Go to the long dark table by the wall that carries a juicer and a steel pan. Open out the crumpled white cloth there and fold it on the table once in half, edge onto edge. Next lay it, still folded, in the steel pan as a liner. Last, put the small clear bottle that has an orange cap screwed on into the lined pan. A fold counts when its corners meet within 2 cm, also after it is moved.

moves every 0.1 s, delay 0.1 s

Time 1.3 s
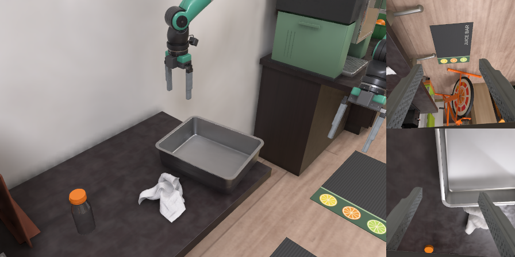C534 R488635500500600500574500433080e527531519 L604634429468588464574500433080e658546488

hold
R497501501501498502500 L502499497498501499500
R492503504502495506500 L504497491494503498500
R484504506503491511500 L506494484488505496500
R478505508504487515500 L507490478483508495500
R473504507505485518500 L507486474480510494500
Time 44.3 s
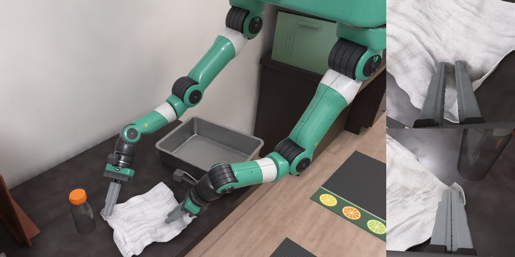C534 R436695419477567429405500532000e496632497 L483695416442580516527500596012e572649435

R518504507 L520503514500504499500
R518504507 L524502516500504499500
R516504506 L526502515500503499500
L527502515
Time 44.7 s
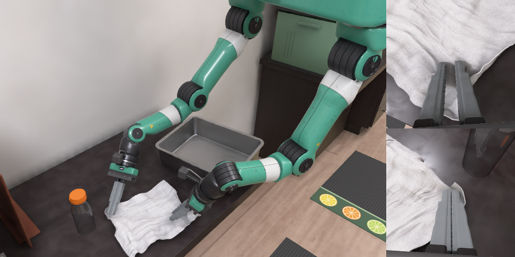C534 R440695420476566429405500532000e502639500 L488695420443580517530501595012e577652437

L527502514
L527502513
L528502513
L527502513
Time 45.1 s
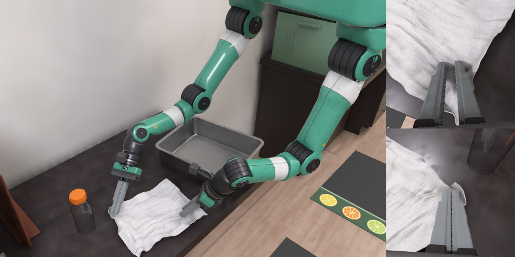C534 R441695421476566429405500532000e503640501 L495695423443581518531501595012e583655441

R502504501 L526502513
R497503502 L521503510
R492503504 L515504507
R485502505
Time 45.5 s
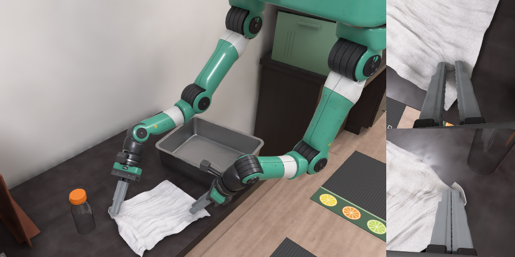C534 R441695421476566429405500532000e502639501 L502695426443580518531501595012e589656444

R480502506501500500507 L505503503
R478499506 L504500502
R480494505501500501516 L503495501501501498507
R488483503 L502484500
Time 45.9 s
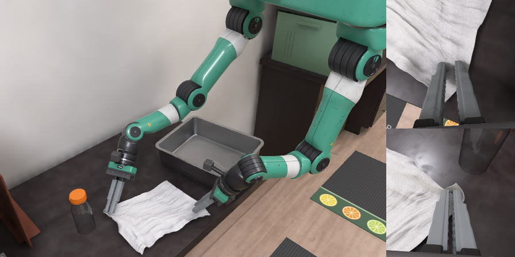C534 R436695422477567429405500531011e497634499 L503695427443580518531500595012e590657444

R496472501501501500506 L501472497500501499510
R502469500500501500500 L499468496
R505473500 L500472497
R504483500 L500481498
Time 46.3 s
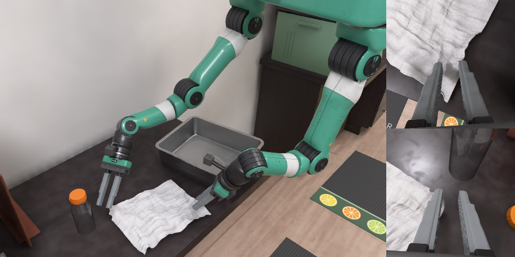C534 R434687423476567430405500532022e498636501 L503688426444581519532500595022e587656442

R502491500
hold
hold
hold
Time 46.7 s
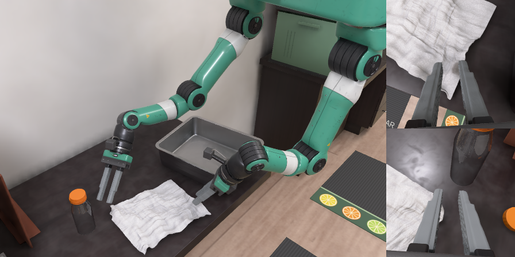C534 R435684423476567430405500532022e499636501 L503684426445581519532500595022e586656442

R501500500502500499500 L493500494500499500500
R503500499504499499500 L486500486500498500500
R505500498506499498500 L474500474500496500500
R506500497508498498500 L465500464500495501500
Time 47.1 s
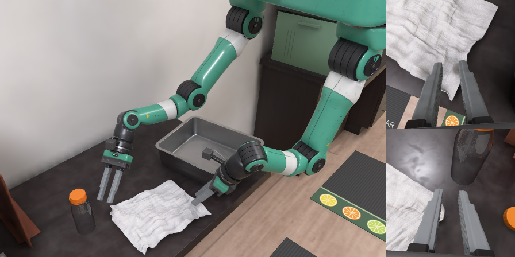C534 R435684423477569431405500532022e499636500 L501684424444581518531500595022e583654440

R507500496508498497500 L458500458500494501500
R508500496508497497500 L455500454500494501500
R508500497507497498500 L454500453500493501500
R509500497506496498503 L453500452500491501500
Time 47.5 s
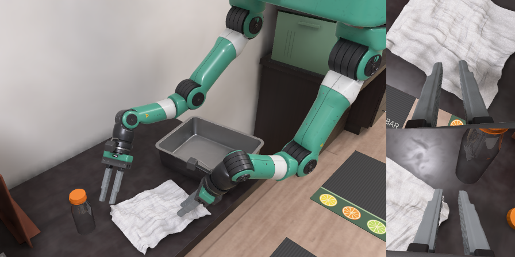C534 R437684421480575436405500530022e497633497 L489684411443581515525499597022e571648431

R509501497 L454500452500489502500
R509500497 L455499453500487504500
R507500498 L461499459500487504500
R506500499501499500500 L469499467500488504500
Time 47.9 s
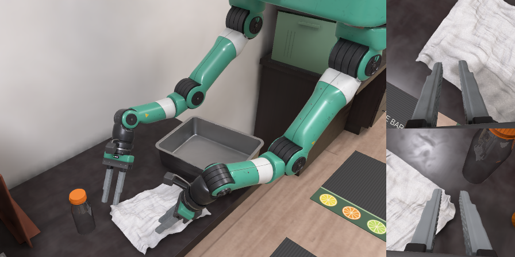C534 R440684421483577439404500527025e498633496 L474684397440579510515499599022e561638423

R504500499 L481500479
R502500499 L490500489499495502500
hold
hold
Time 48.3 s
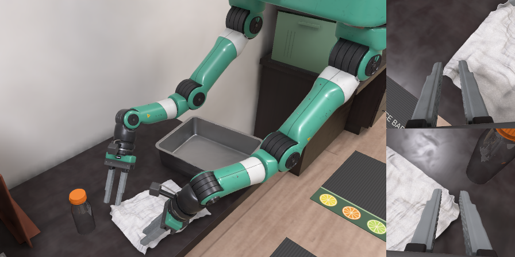C534 R441684420483578440403500526025e498633496 L468684390437578504506499600022e557634421

hold
hold
R500507500 L499507500
R499516500 L497516500
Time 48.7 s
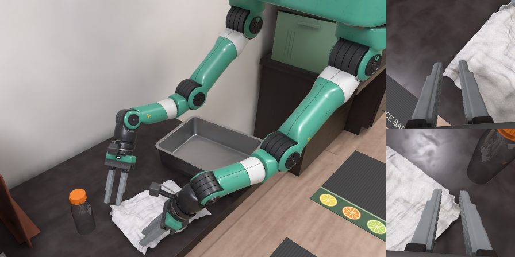C534 R441684420483578439403500526025e498633496 L468684390437577504506500600022e557634421

R499526500499500499500 L496525501
R499531500 L496531501
R499528500 L497528501
R500521501500501500497 L499521501500500500497
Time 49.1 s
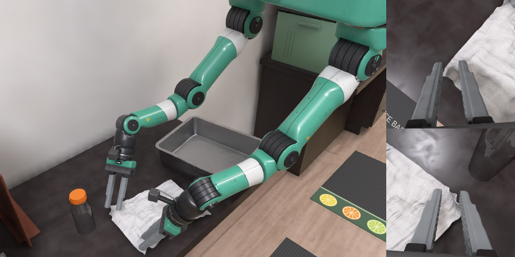C534 R441691420484577439403501526025e497631495 L467692391437578504506500600022e555632420

R501512500 L500511502
R503506500 L500505503
R505503499 L501502504500500499497
R506503500500500500497 L501502505
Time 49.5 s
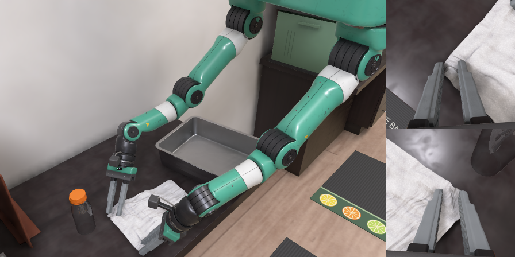C534 R441695420483577439404500527022e497631495 L466695391437577504506500600017e555631420

L502502504500500499497
R505503500500500499497
L502502503500500500497
R504503501501500499497
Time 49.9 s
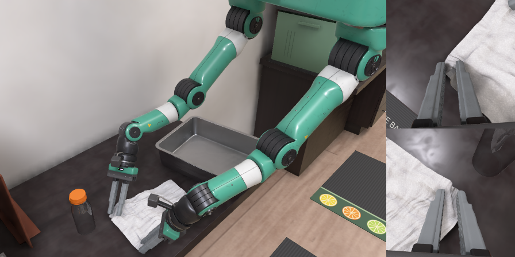C534 R442695420482577439404500527017e498632495 L466695392437578503506500600012e555632421

L502502502500500500497
R503503501501499499497
L501502501501500499497
R503502501500499499497
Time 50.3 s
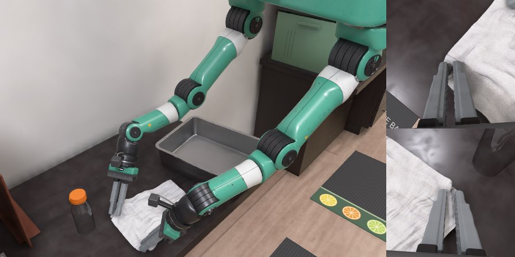C534 R442695420482577439404500527011e498632495 L466695392437577503506501600007e556633421

R503503501500500499500
R503503501500500499497 L502502501
hold
hold
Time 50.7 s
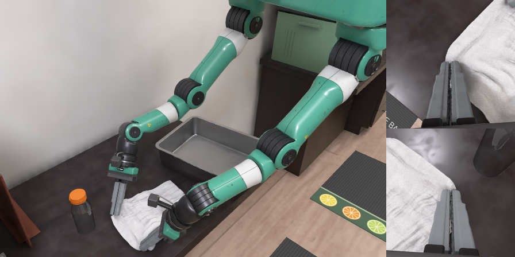C534 R442695419483577438404500527002e498632495 L466695392437578504506500600002e555632421

hold
R506496504503497499500 L505496504499503498500
R511488508505493499500 L510488508499507496500
R518477513507487499500 L517476513499513493500
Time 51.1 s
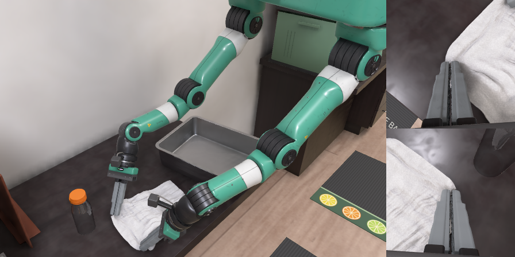C534 R442695420484577438404501526002e498632495 L467695392437578504506500600002e555632421

R522466517508483499500 L522466517498518492500
R526460520509479499500 L526460520498521491500
R529457523510477499500 L529457523498522491500
R532454526508477500500 L532455524498523492500
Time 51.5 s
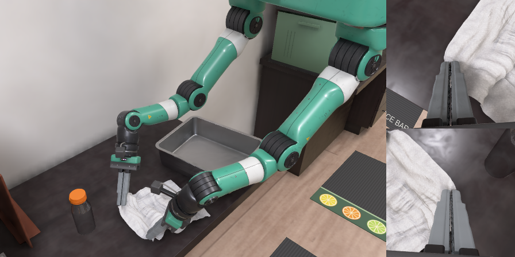C534 R449685425495582444400500508002e499634497 L473685398445583513524501597002e558635422

R534454528507477500500 L535455526498523493500
R538466530504478500500 L538467528499523496500
R541483532503477500500 L541484530500522497500
R540507531502478500500 L541507530500522498500
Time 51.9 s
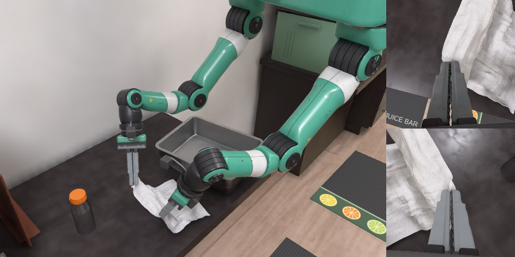C534 R460672433507586449401499485002e501637499 L483672405455586523546501589002e560637423

R538525530502478500500 L539525528500521498500
R535538528503478500500 L536537526499520497500
R533542527503477501500 L534542525498519497500
R529539523504479501500 L529538522497516497500
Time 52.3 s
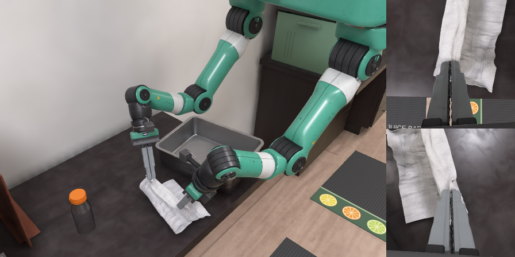C534 R471679441518587454407500463002e506643504 L495679414462587531564500577002e566643426

R523531519504483501500 L524531517497513497500
R515520512503489501500 L516520511
R507511507 L509511505499505498500
hold
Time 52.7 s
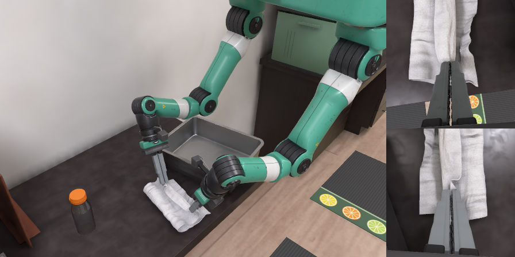C534 R478688447524588460414500448002e509646506 L501688419468589534573500568002e569646429

hold
hold
hold
R502502503502497502500 L502502500500501500500
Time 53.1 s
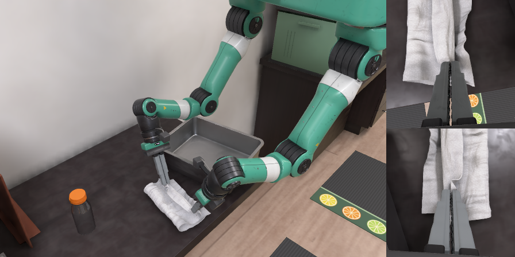C534 R479689447525589461416500446002e509646506 L502689420470589534575500566002e570647430

R505505505505494504500 L505505502500503500500
R510510509507489505500 L508510504500505500500
R513514511508486506500 L511513506500507500500
R513515512506485505500 L511515506500507499500
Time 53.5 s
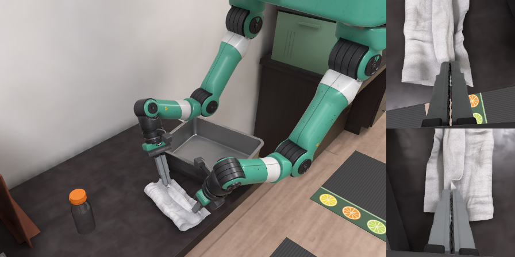C534 R481691449524591467419500441002e511646506 L504690421471589535577500564002e571647430

R511513510504487503509 L510513506499506499509
R507508507502491502500 L507508503499504499500
R503503505501495501520 L504503501499503500520
R501499502
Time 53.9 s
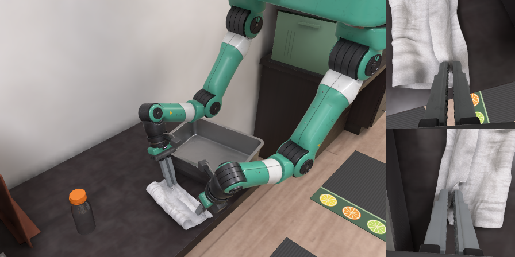C534 R484694451525593473428500431018e513647506 L506694422473589537581500559018e572648431

R500497500 L500498500500500500500
R500493500499503499500 L500493500502497501500
R499488499497506497504 L500488500503494502504
R496481496494510495500 L499479499505492504500
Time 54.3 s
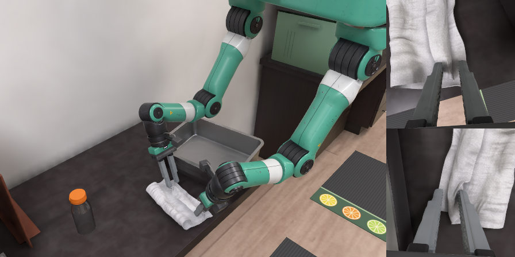C534 R484693452525593473428500431026e512647506 L507693422473589537580500559026e573648431

R494475494492511493504 L498472498506491505504
R492474492491510492500 L496471496506493505500
R491477492492508493500 L497474496
R494484494494505495500 L497482497503499502500
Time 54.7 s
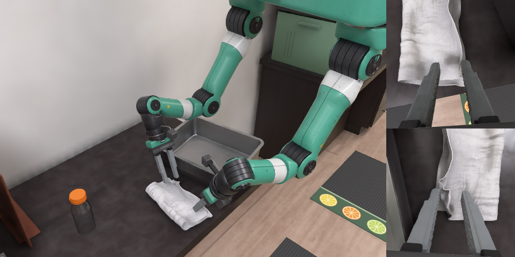C534 R482686450528589463421500439030e510647507 L506685422465585539575500566030e574649430

hold
hold
hold
hold
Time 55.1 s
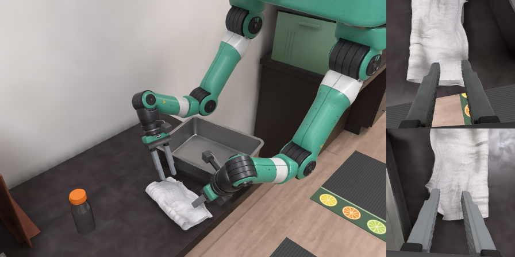C534 R481683449529586459419500442030e509646507 L506682421464584541575500566030e573648429

hold
hold
R495501495500498500500 L497500495
R489501490501497500500 L493500491
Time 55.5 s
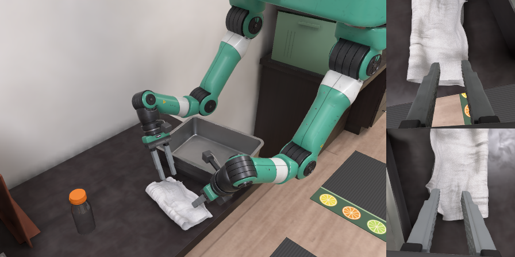C534 R481683449529586459419500442030e509646507 L506682421464584541575500566030e573648429

R484500486501496500500 L490500486500499501500
R482499485501495501500 L489499485
R487499489 L492500489
hold
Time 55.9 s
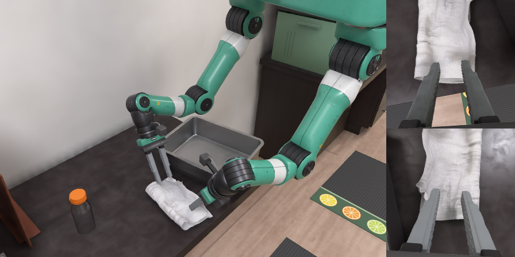C534 R477683445531587461421501439030e505642504 L503682418464584541575500567030e571646427

hold
hold
hold
L500499500
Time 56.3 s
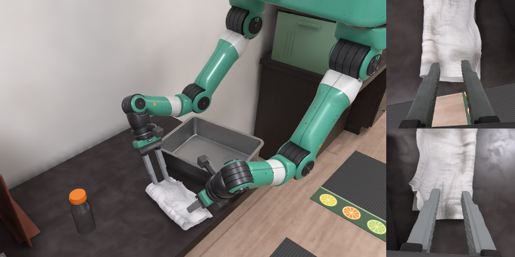C534 R476683444531587461422500437030e503640502 L502682416463584541574500567030e570645426

R500495500e500495501 L500494500e500495500
R500487500e500487500 L500486500e500486500
R500478500e500478500 L500478500e499478500
R500473500e500473500 L500473500e500473500
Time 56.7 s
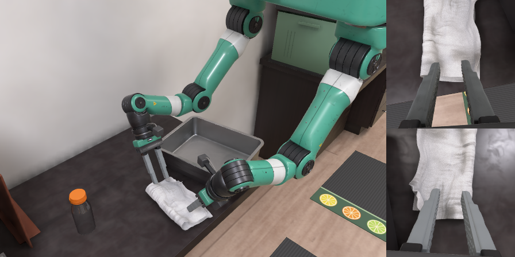C534 R476681444531587461422500437030e503637502 L502679416463584541574500567030e570642426

R500474500e500473501 L500475500e500473500
R500482500e500481501 L500482500e500480500
hold
hold
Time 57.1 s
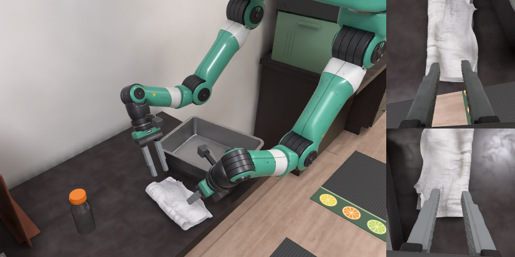C534 R476674444531587461422500437030e503630502 L502672416463584540574500567030e570635426

hold
R500499500
hold
hold
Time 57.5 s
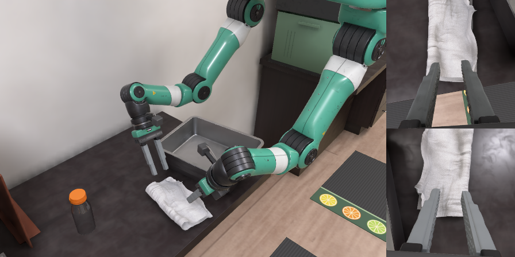C534 R476673444531587461422500437030e503630502 L502672416463584541574500567030e570635426

R502502502500496500500 L501503502499501499500
R505505504500492499503 L503506504498502499500
R509509506500485499500 L504511507497504498500
R512512508500481499500 L506514509497505497500
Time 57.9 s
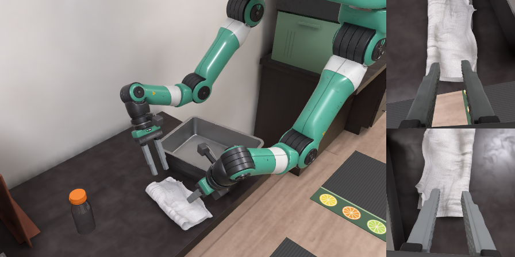C534 R476674444533587463425500434033e502630502 L502673417464584540575500566030e570636427

R515514509500477500500 L507517510496506496500
R515515510499475500500 L507518511496506496500
R515516511499475500500 L507518511495506496500
R515516511500475500500 L507518511495506496503
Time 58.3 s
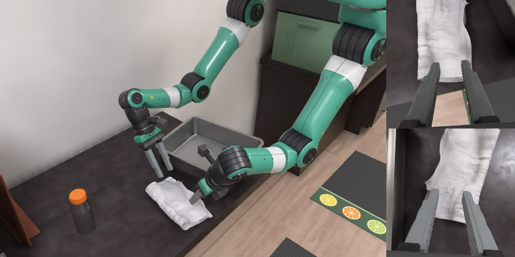C534 R481678447541586471443500418033e502628501 L504678420470587538579500561030e571637429

R515516511500475500503 L507518511495506496500
R514515511500475500500 L508518511496506496500
R512513510500478500500 L507515509496505497500
R510511508500482500500 L505512507497504498500
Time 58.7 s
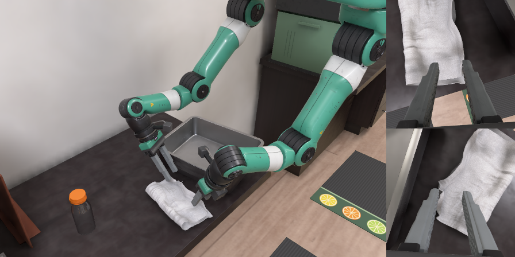C534 R485683451547586483466500406036e501627498 L507683423476590536583500556033e571638432

R507507505 L503508505
R504504502500494500500
R501501501
hold
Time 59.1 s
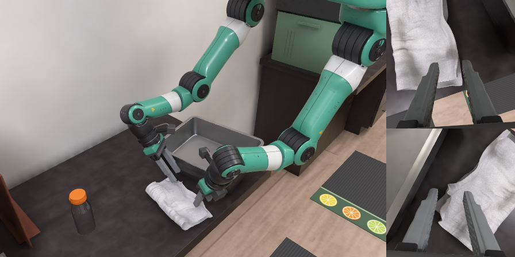C534 R487686452549586489478500402036e501626497 L508686425478591534584500554033e572639433

hold
hold
hold
hold
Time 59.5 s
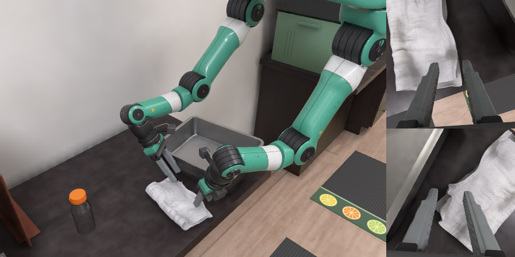C534 R487685452549586489479500402036e501626497 L508686425478591534584500554033e572639433

R500504500499500501500 L499503501
R500509500498500501500 L498508503
R500516501496500501500 L497515505
R500521502495500501500 L496520507
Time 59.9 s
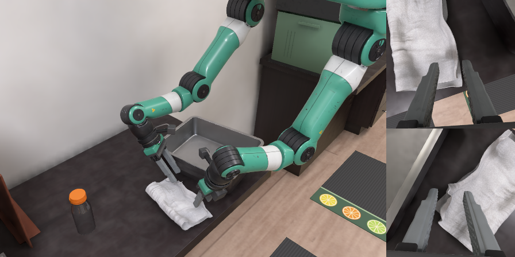C534 R487687452549587488479498402036e502627498 L507687425478591534584500554033e572639433

R501522502495500502500 L496522506
R501521501 L496520505499500500500
R500517500 L498516502
R500512500 L499511501
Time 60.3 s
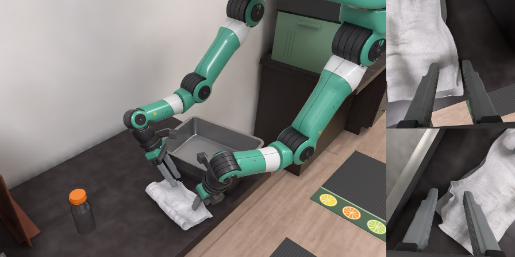C534 R487693453548587484479494402036e503629499 L506693427478591535584500554033e572639434

R499507500
L500503500500500500497
hold
R500502500500500500497
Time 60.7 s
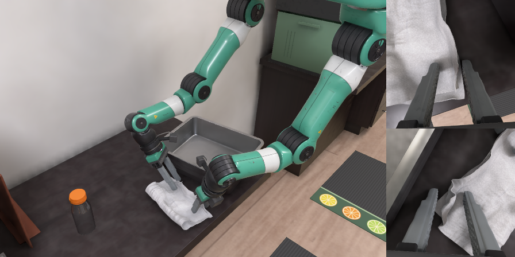C534 R487695453547587484479493402036e503628499 L506695427478592534584500554033e572639435

L500500500500500500490
hold
L500501501500500500510
R500501499499500501497 L500501500
